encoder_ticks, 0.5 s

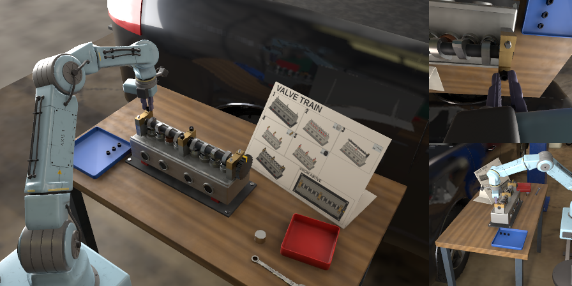R joints -39 44 -36 76 3 80 142, 626 196 195, 1 -1 -100, -28 96 -1, 12. Torso joints 493. Base. Camera -224 -666 1030, 63 44 -64, 57 -82 0
1604,2551,1636,2909,2083,2963,3661,12,493,0,0,2048

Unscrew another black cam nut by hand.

1676,2532,1775,2891,1984,2947,3237,0,493,0,0,2048
